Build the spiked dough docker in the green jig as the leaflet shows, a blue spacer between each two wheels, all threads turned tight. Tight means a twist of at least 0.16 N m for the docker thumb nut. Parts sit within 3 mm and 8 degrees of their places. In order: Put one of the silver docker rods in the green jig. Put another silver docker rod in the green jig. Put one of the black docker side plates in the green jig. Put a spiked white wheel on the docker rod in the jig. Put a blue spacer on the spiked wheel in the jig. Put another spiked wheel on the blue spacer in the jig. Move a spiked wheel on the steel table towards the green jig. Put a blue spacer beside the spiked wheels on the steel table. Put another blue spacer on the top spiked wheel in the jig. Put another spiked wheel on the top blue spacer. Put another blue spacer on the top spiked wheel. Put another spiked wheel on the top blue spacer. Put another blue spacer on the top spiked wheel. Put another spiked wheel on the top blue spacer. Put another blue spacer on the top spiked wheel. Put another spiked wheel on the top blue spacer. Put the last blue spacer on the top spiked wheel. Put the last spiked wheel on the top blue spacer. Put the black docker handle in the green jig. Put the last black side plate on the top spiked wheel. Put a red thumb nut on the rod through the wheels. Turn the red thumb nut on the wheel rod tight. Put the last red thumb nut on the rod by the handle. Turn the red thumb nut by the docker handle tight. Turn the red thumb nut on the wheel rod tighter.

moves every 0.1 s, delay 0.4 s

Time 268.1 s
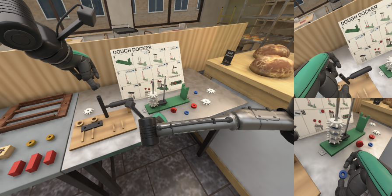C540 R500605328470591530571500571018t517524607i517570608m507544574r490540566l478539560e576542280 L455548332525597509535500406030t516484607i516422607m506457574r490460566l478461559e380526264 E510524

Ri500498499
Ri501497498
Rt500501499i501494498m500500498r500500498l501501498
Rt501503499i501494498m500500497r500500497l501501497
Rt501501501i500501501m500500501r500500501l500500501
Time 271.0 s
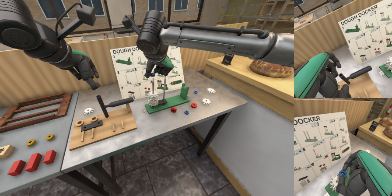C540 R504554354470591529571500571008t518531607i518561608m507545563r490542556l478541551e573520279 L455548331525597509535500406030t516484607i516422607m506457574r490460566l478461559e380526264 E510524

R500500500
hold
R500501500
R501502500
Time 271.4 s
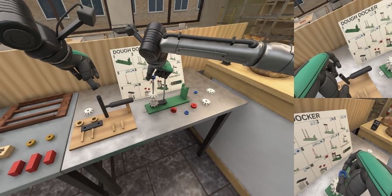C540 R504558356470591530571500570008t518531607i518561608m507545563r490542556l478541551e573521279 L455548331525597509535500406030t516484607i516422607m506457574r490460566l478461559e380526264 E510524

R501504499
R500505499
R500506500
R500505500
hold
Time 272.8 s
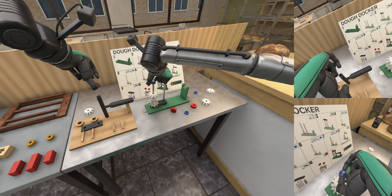C540 R504567356470591530571500570008t518531607i518561608m507545563r490542556l478541551e574526280 L455548331525597509535500406030t516484607i516422607m506457574r490460566l478461559e380526264 E510524

hold
hold
Rt499502498i501494497
Rt500501499i501498499
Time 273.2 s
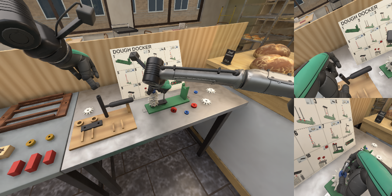C540 R504578356470591530571500570008t516530607i518561608m507546562r490542556l478541551e574530280 L455547331525597509535500406030t516484607i516422607m506457574r490460566l478461559e380526264 E510524

Rt500499500i500501500
Rt500498500
Rt500497500i499502500
Rt500496500i499505500m500499502r500499502l500499502
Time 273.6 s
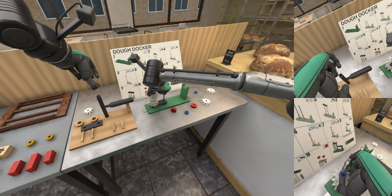C540 R504578356470591530571500570008t516530607i518561608m507546562r490542556l478541551e574530280 L455547331525597509535500406030t516484607i516422607m506457574r490460566l478461559e380526264 E510524

Rt500495500i499508500m500499506
Rr500498506l501498505
Rm500500506r500499504l500500504
Rm500500505l500500502
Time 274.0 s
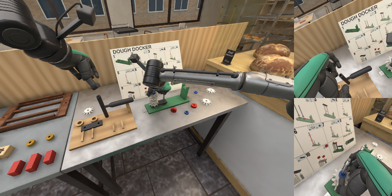C540 R504578356470591530571500570013t516527607i518564608m507545563r490542557l478541552e574530280 L455547331525597509535500406030t516484607i516422607m506457574r490460566l478461559e380526264 E510524

R501498498m500499505r500500502l500500502
R503492494r500500502
R506485489r500500502
R509483482r500500502l501500501
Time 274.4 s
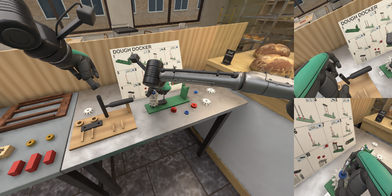C540 R504578356470591530571500570019t517524607i517570608m507544571r490540562l478540556e574530280 L455547331525597509535500406030t516484607i516422607m506457574r490460566l478461559e380526264 E510524

R509487478r500500502l501500501
R506493484r500500502
Rl500500501
Rt500500499 L500500500
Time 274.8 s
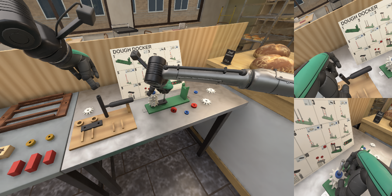C540 R507573351470591530571500570019t517523607i517570608m507543574r490540564l478540558e578528279 L455547331525596509535500406030t516484607i516422607m506457574r490460566l478461559e380526264 E510524

hold
hold
hold
hold
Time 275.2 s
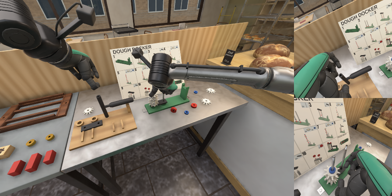C540 R508571347470591530571500570019t517523607i517570608m507543574r490540566l479539559e581527278 L455547331525597509535500406030t516484607i516422607m506457574r490460566l478461559e380526264 E510524

hold
hold
R505495492e507493496 L493507503500497500500
R511490484499499499500 L485516506501493500500
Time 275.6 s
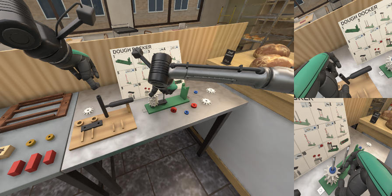C540 R508571347470591530571500570019t517523606i517570608m507543574r490540566l478540559e581527278 L455547331525597509535500406030t516484607i516422607m506457574r490460566l478461559e380526264 E510524

R518485475498498498500 L476525510501488499500
R523482468497498497500 L469532513501485499500
R527479463496497496500 L465536516501483499500
R529478461496497496500 L464538516501482499500
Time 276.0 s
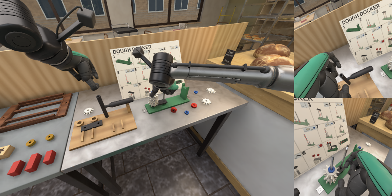C540 R510570344471591529571500571019t517523606i517570608m507543574r490540566l478540559e584525276 L452551333524596510540500408030t516484607i516422607m506457574r490460566l478461559e379527262 E510524

R529477460496497496500e531488474 L463538516502482498500
R529477460496497497500e527486472 L463538516502482498500
R528477461496497496500 L463538516501482499500
R528478462496498496500 L465538516501483499500
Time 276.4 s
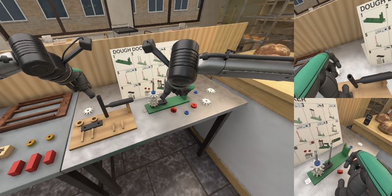C540 R521561329474593525568500573019t517523606i517570608m507543574r490540566l478540559e596522268 L438565339523596517560500420030t516484607i516422607m506457574r490460566l478461559e376532257 E510524

R524482468497498497500 L470535514501484499500
R519486475497498498500 L477533511501487499500
R512490483 L486531507501492500500
R506494490498499499500 L493528503
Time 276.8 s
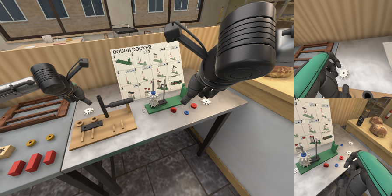C540 R533552313478595520565499576019t517523606i517570608m507543574r490540566l478540559e607517256 L422582346520595524578500438030t516484607i516422607m506457574r490460566l478461559e375535255 E510524

R503498496 L497517501
R501499499
hold
hold
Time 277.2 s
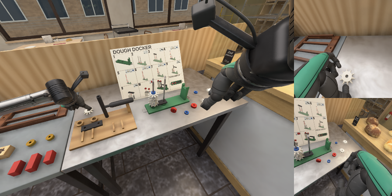C540 R539548305479596517564500577019t517523606i517570608m507543574r490540566l478540559e612517250 L415595350517595527585500448030t516484607i516422607m506457574r490460566l478461559e376537257 E510524

hold
L497507505
L495514509
L496517507
L498515503
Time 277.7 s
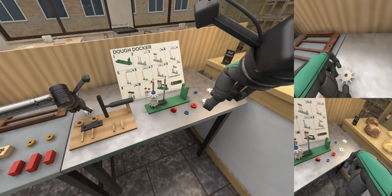C540 R539548304479597516563500577019t517523606i517570608m507543574r490540566l478540559e612517249 L415597350517595528585500448030t516484607i516422607m506457574r490460566l478461559e376537257 E510524

hold
L500502500
hold
hold
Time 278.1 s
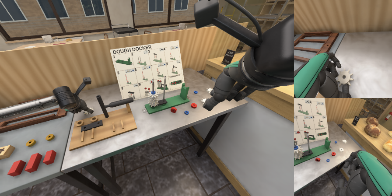C540 R539548304479597516564500577019t517523606i517570608m507543574r490540566l478540559e612517249 L413602352517595527585500448030t516484607i516422607m506457574r490460566l478461559e377538259 E510524

Lt501495499i501505500
Lt501490499i501511500
Lt501489499i501511500
Lt500499500i500500499
Lt500498499i500500499m500500497r500499498l501500498
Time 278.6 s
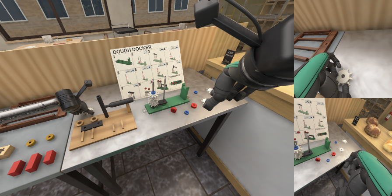C540 R539548304479597516563500577019t517523606i517570608m507543574r490540566l478540559e612517249 L413604353517595528585500448030t516484607i516422607m506457574r490460566l478461559e377538259 E510524

Lt501495498i501503498r500500497
L501494500i501505499m500500497r500500497l501499497
L501484500t501494499i501506499m500500497r500500497
L508474502m500500497r500500497l501500498
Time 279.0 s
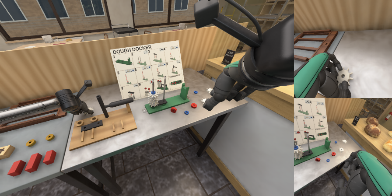C540 R539548304479597516563500577019t517523606i517570608m507543574r490540566l478540559e612517249 L413604353517595528585500448018t516476607i517430607m506457574r490460566l478461559e377539259 E510524

L518469505500501500500t500494498m500500497r500500497l500500498e504492510
L529465509i501506498m500500497l500500498
L535462512t500493498m500500497r500499497l500500498
L539461512
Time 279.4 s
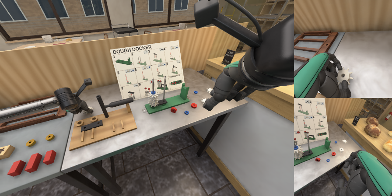C540 R539548304479597516564500577019t517523606i517570608m507543574r490540566l478540559e612517249 L413600353517595528585500448017t517475606i517430607m507456570r490460562l479460556e377538259 E510524

L540461512500501500500i501507498m500500497r500499498l500499498
L540461512
L539460512500501500500e525485529
L540461512m500499499r500499499l500499499e528482528
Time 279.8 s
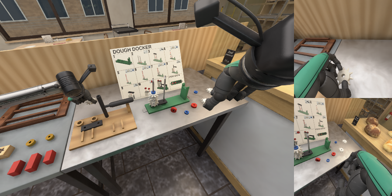C540 R539548304480597516564500577019t517523606i517570608m507543574r490540566l478540559e612517249 L426584357517595528585500447017t517475607i517430608m507456566r490459559l479460553e382534269 E510524

L542462511500501500500e531482527
L545467507e534484526
L549475502500501500500r500499499e535487524
L553482498e537489522
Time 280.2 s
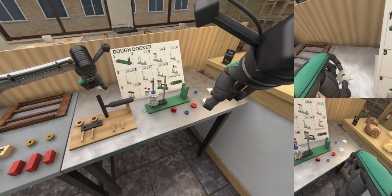C540 R539547304480597516564500577019t517523606i517570608m507543574r490540566l478540559e612516249 L443568362517595527584500446017t517475607i518431608m507456564r490459557l478459552e393528281 E510524

L555490492e539490520
L555495488500501500500
L555499487
L554500487
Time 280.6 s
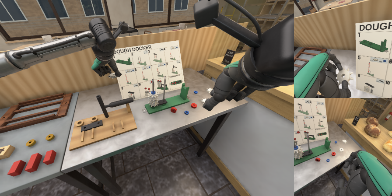C540 R539548304480597516564500577019t517523606i517570608m507543574r490540566l478540559e612517249 L463555364518595527584500445017t517475607i518431608m507455563r490458556l478458551e407522292 E510524

L552501487500501499500e541495510
L543503489e535489505
L529508493e524491502
L514509496e512497501
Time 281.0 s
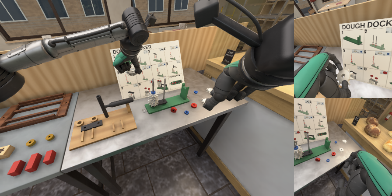C540 R539548304480597516564500577019t517523606i517570608m507543574r490540566l478540559e612517249 L487554360518595527583500445017t517475607i518431608m507455563r490457556l478458551e425520298 E510524

L504505499
hold
hold
hold
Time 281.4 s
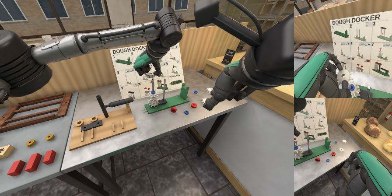C540 R539548304479596516564500577019t517523606i517570608m507543574r490540566l478540559e612517249 L502556356518595527583500444017t517475607i518431608m507455563r490457556l478458551e435517300 E510524

L500500499
L500500498
L500501498
L500503499
L500505500
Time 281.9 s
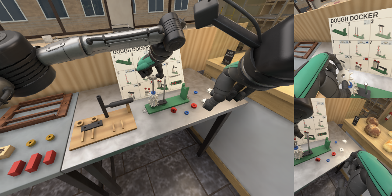C540 R539548304479597516563501577019t517523606i517570608m507543574r490540566l478540559e612517249 L503557356519595527583499444017t517475607i518431608m507455563r490457556l478458551e435517300 E510524

L500505500
L500504499
hold
hold
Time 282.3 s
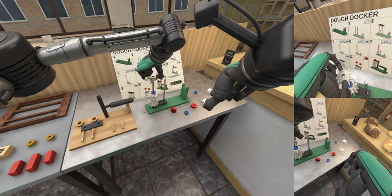C540 R539548304479597516564500577019t517523606i517570608m507543574r490540566l478540559e612517249 L503558356519594527583499444017t517475607i518431608m507455563r490457556l478458551e435518300 E510524

L500499500
hold
hold
L500510500
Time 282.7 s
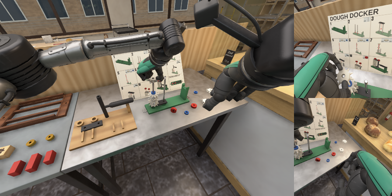C540 R539548304479597516564500577019t517523606i517570608m507543574r490540566l478540559e612517249 L503560355519595527583499444017t517475607i518431608m507455563r490457556l478458551e435519300 E510524

L500521500
L499529500
L499530500
L500525500e501509502
L500517499e501504501
L500509499
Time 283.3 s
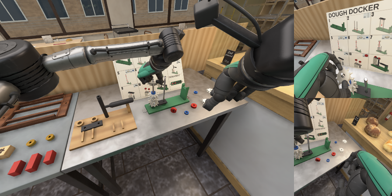C540 R539548304479597516564501577019t517523606i517570608m507543574r490540566l478540559e612517249 L503567356519595527583500444017t517475607i518431608m507455563r490457556l478458551e435522301 E510524

hold
hold
hold
Lt500497499i500504498
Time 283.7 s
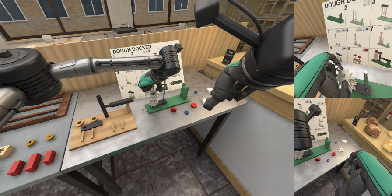C540 R539548304479597516564500577019t517523606i517570608m507543574r490540566l478540559e612517249 L503575355519594527583500444017t517475607i518431608m507455563r490457556l478458551e435525301 E510524

Lt500501500i500501500
Li500499500
Lt500502500i500498500
Lt500503500i500497500m500500501
Lt498508500i499492500m500501505r500503503l500501501
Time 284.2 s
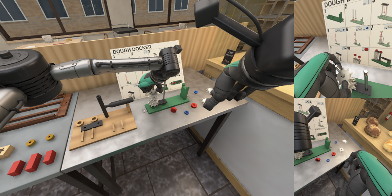C540 R539548304479597516563500577019t517523606i517570608m507543574r490540566l478540559e612517249 L503575355519594527583500444018t517476607i517431608m507455563r490457556l478458551e435525301 E510524

Lm500500506r500502506l501502505
Lt499505500m500500506r500501505l500501504
Lm500500506r500500503l500501503
Lm500501505r500500502l501502503
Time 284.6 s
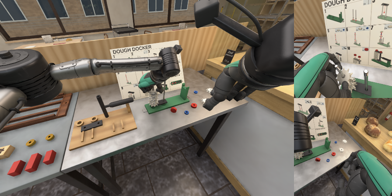C540 R539548304479597516563500577019t517523606i517570608m507543574r490540566l478540559e612517249 L503575355519594527583500444023t517480607i517427608m507456565r490458556l478459551e435525301 E510524

L498495498r500500502l501501503
L494487495r500500502
L487483491r500500502
L481484488r500500502l500500501
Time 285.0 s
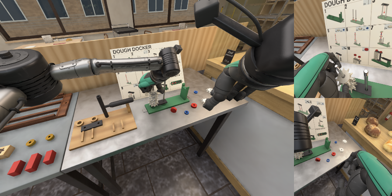C540 R539548304479597516564500577019t517523606i517570608m507543574r490540566l478540559e612517249 L503575355519594527583500444030t515484607i516422608m507456573r490460562l478461556e435525301 E510524

L482489489r500500502l500500501
L490495495l500500501
hold
L501500500
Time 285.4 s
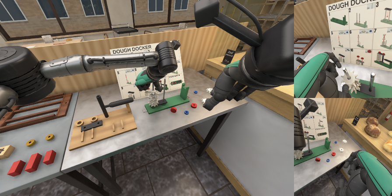C540 R539548304479596516563501577019t517523606i517570608m507543574r490540566l478540559e612517249 L498569352519594527583500444030t516484607i516422608m507457574r490460565l479461558e429523300 E510524

hold
R500503503 L496496500500501501500
R501510509501501501500 L489489501500503501500
R503520517502502502500 L480479503500507501500
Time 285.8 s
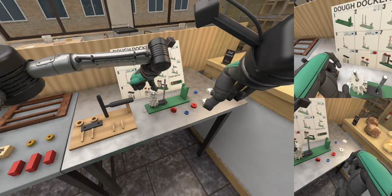C540 R539548304479597516564501577019t517523606i517570608m507543574r490540566l478540559e612517249 L496568351519594527583499444030t516484607i516422608m507457574r490460566l479461559e426522299 E510524

R505528525503502502500 L472469505499510501500e467488486
R505534530503502503500 L465462506499512501500e462485481
R506537532503503503500e500516505 L462458505499514501500
R506538533504503503500e500516505 L461457505499514501500
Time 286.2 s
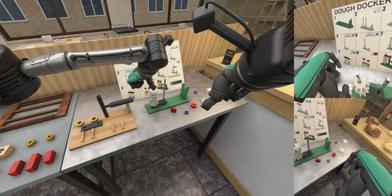C540 R540552308478596518565501576019t517523606i517570608m507543574r490540566l478540559e612519250 L491564351519595526580500440030t515484607i516422608m507457574r490460566l479461559e422521298 E510524

R506537534504503503500e499517506 L461456506499514501500
R506539533504503504500e497517507 L461458506499514502500
R506539533504503504500 L461458506500514502500
R506538531504503503500 L462457506500514501500
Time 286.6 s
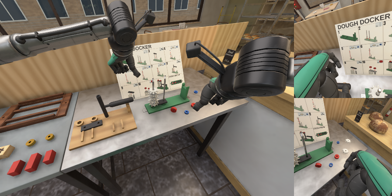C540 R542567322475594522567500574019t517523606i517570608m507543574r490540566l478540559e612526252 L476547354522595520567500426030t516484607i516422608m507457574r490460566l479461559e406516289 E510524

R505538527503502503500 L462458506499514501500
R503536520503502502500 L467463505499512502500
R502531511 L474472504500510502500
R500522504e497507503 L482480502500507501500
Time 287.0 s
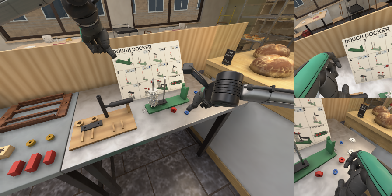C540 R544583336472592527570500571019t517523606i517570608m507543574r490540566l478540560e610534256 L460529356524596514550500413030t516484607i516422608m507457574r490460566l479461559e396514281 E510524

R500510501 L489488501500504500500
L494493500
R500500499
L500499500
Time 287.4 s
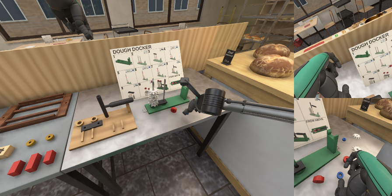C540 R545597342470591530571500570019t517523606i517570608m507543574r490540566l478540560e608540258 L448517358524597509536500407030t515484607i516422608m507457574r490460566l479461559e393513278 E510524

hold
hold
R502507505
R503515509
